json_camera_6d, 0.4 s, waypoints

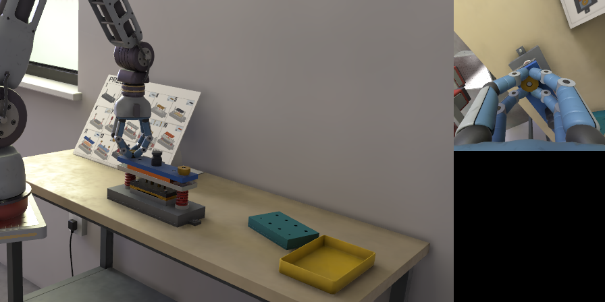R -252 0 1431, -7 96 26, 93 -3 37, 0, tips 19 -8 145, 18 7 145, -18 9 145, -18 -9 146. Camera 1308, 8 -97 -25
{"arm": {"position": [-0.252, 0.000, 1.431], "rotation": [-0.364, -0.272, 0.891, 0.929, -0.031, 0.370], "gripper": 0.000, "thumb": [0.019, -0.008, 0.145], "index": [0.018, 0.007, 0.145], "middle": [-0.018, 0.009, 0.145], "ring": [-0.018, -0.009, 0.146]}}

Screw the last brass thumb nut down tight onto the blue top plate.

{"arm": {"position": [-0.250, -0.002, 1.430], "rotation": [-0.070, -0.266, 0.962, 0.995, 0.050, 0.086], "gripper": 0.000, "thumb": [0.018, -0.003, 0.143], "index": [0.018, -0.002, 0.141], "middle": [-0.018, 0.000, 0.141], "ring": [-0.018, 0.001, 0.141]}}
